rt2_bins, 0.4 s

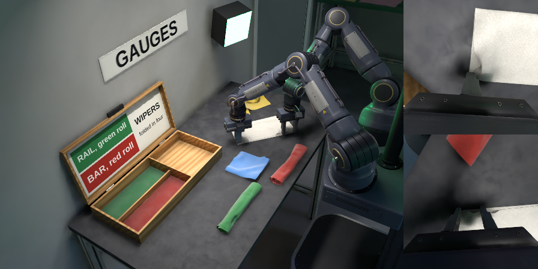R 396 -91 16, 0 0 -100, 67 75 0, 42. L 561 77 14, 0 0 -100, -67 -74 0, 0. Base. Camera -94 1193 1068, 48 -63 -62, -82 -56 -7

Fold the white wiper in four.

0 127 128 145 128 128 128 158 128 128 128 128 128 128 255 128 128 128
